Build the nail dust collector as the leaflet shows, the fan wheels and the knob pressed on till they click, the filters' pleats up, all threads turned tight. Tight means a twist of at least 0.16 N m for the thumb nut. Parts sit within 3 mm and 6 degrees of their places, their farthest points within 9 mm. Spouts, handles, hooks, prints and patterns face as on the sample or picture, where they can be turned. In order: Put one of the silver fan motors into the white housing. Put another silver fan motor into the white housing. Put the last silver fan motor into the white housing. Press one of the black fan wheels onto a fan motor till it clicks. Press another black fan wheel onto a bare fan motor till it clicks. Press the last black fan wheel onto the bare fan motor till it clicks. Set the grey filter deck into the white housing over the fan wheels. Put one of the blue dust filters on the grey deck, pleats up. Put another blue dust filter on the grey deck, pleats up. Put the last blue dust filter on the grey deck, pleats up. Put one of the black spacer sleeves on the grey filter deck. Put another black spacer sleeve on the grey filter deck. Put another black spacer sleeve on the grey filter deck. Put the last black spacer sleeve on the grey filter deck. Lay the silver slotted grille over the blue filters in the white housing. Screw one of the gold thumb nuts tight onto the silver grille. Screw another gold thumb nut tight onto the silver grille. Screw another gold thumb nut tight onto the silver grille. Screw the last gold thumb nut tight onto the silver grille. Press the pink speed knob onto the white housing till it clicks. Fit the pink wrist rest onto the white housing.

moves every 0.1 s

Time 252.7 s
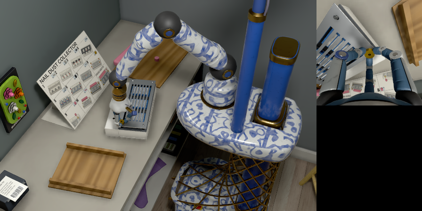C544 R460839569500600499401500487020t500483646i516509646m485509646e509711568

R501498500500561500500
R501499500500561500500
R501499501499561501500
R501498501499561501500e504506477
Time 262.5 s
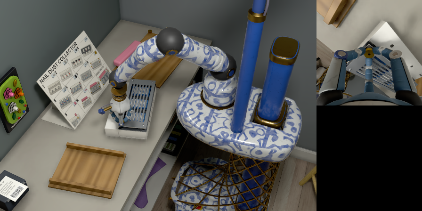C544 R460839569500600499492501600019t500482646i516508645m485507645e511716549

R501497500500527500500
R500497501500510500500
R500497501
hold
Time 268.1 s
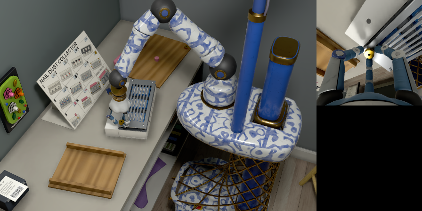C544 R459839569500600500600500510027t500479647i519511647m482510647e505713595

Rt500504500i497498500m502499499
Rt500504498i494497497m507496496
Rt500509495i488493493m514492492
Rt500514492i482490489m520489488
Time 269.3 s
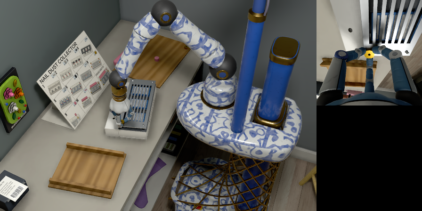C544 R460839569500600500573500432019t500483645i517507646m486510646e506711587

R500498500499528500500t500510496i484496493m513489492
Rt500508496i486499494m510489493
Ri485499493m510488493
Rt500510495i483498492m512487492
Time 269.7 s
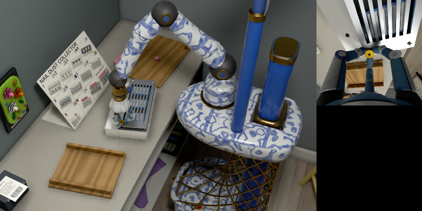C544 R460839569500600499561500421020t500482646i517507646m486510646e507711586

Rt500512494i481496490m514486490
Rt500513494i480496490m515486490
hold
R500497501
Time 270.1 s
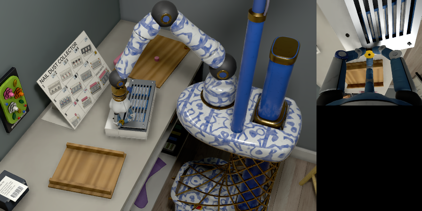C544 R460839569500600499561500421019t500483645i517507645m486510646e507711586

hold
Rt500512494i480496490m515485489
hold
R500497500
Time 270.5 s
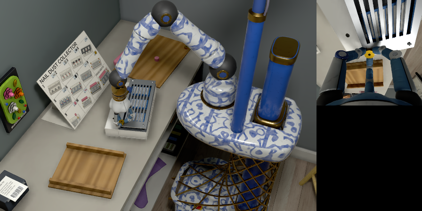C544 R460839569500600499561500421019t500483645i516508645m486510646e507711586

R500497500500511500500
R500497500500529500500i480497490
R500497500500541500500
R500497501499546500500
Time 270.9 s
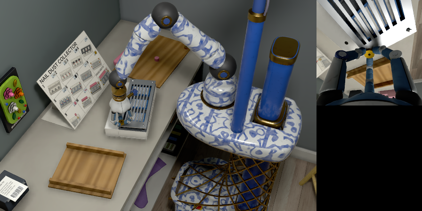C544 R460839569500600500523500403019t500483646i516508646m486510646e507711582

R500497501499547500500
R500497501500546500500i480497490m515484488
R500497500500536500500
R500497500500518501500
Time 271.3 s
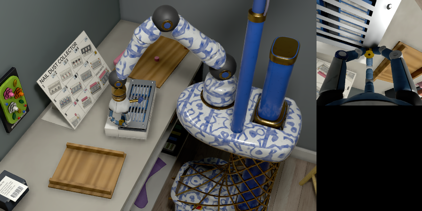C544 R459839569500600500469500405019t500483646i516508645m485509646e508710577

hold
R501497501500501500500
hold
R501497501500510500500
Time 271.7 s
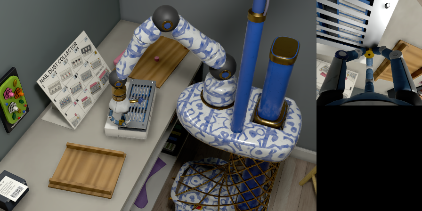C544 R459839569500600500464500407019t500483646i516509646m485509646e508710577

R501497500500528500500e503499487
R501497500499542500500
R501497500499546500500
R501497501499547500500
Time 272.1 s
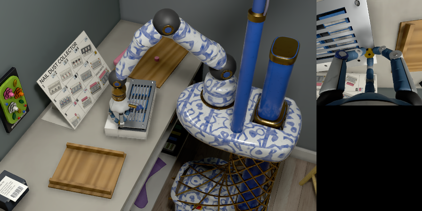C544 R459839569500600500419500442019t500483646i516508645m487511646e508710571

R502497500499547500500m513481489
R502497500500537500500
R502497500500519500500i479499490m511478489
hold
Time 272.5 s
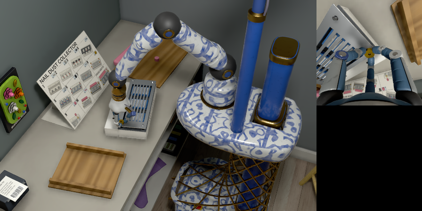C544 R459839569500600500402500479019t500483646i517507645m488513646e509711567

Ri478501491m510476489
hold
R502497500500505500500t501517491i473498486m515473483
R502497501500514500500t501518490i471497484m516472481
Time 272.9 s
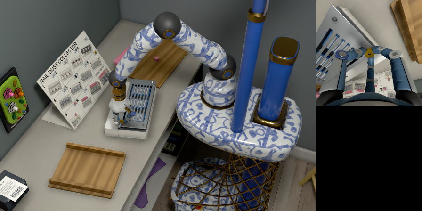C544 R459839569500600500401500484019t500483645i517507646m489512646e509711567

R502497501500515500500t501518490m516471481
R502497501500509500500t501518490
hold
Rt501518490i471498484m515470482
R501497501
Rt501510495i485496493m511487491
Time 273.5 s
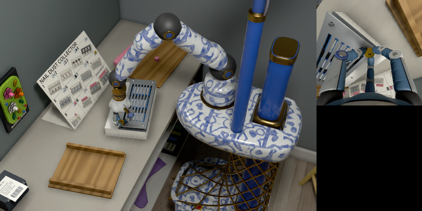C544 R459839569500600500400500495019t500483646i516507646m489512646e509711566

Rt500501500i500499500m500501500
R501496501t500499500i501501500m499500500
R501496500t500498500i500502500m497500500
R501497500t500498499i500502499
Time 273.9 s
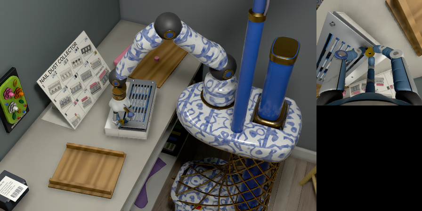C544 R460838570500600500400500495024t500481646i519508647m488514646e510711566

R501498500t500498499i501501499m497500499
R500498500t500495500i504503500m493501500
Rt500495501i503503501m492500501
R500496500t500496501i502503501
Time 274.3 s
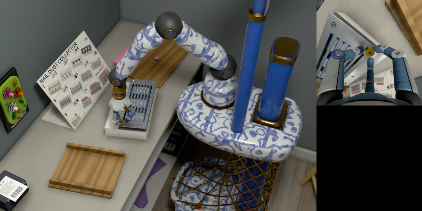C544 R460838570500600500400500495032t500477646i522511646m482514646e510710566

R501492500
R503488508500499500500m498500500
R508485523500498500500
R513487539500496500500t500499500e511488519
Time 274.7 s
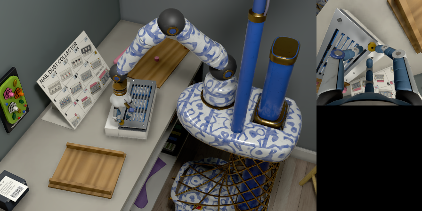C544 R461833574500600500400500494035t500475646i522512647m478514646e513707569

R518493552500495500500m499499500e508490525
R520499558501494499500
R521502561501493499500
R521503561501493500500
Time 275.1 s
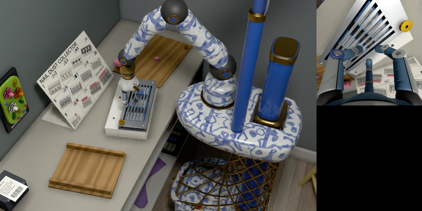C544 R468832597500600500401500485036t500474646i522512647m477513646e515704581

R521503560500493500500
R521503560501493499500
R521503561501492499500
R521504560501492499500
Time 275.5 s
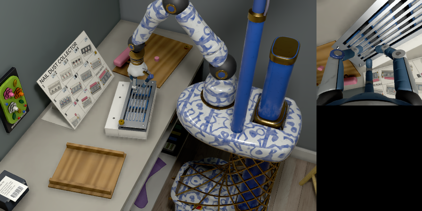C544 R477833623500600499403500474036t500474646i522512647m477513646e517704597

R522504560501492499500
R524503559501492500500
R526503558501492500500e507507532
R528503557501493500500
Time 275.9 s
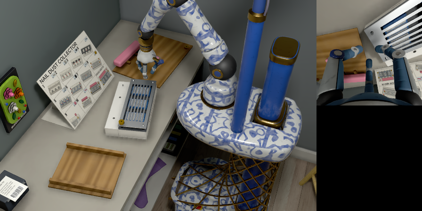C544 R486835648500600499407499463036t500474646i522512647m477513646e520706612

R530504556501492499500
R532503555501492499500
R534503554501492499500
R535503553500492500500
